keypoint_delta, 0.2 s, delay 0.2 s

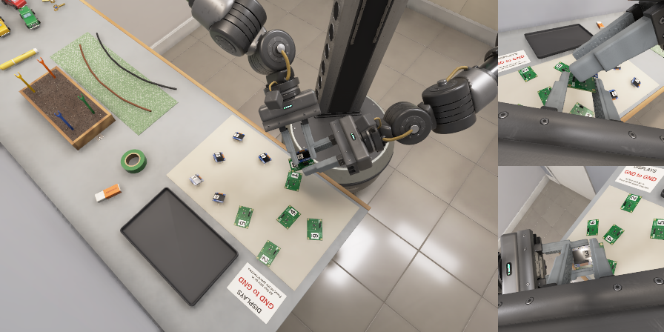R 86 574 311, 31 65 -69, -95 25 -19, 26. L 96 608 314, -91 37 -20, -17 11 98, 34. Camera 1556, -4 89 45, 100 4 0

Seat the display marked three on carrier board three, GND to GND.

R504506501472505493521492502 L500500501505496466494503532
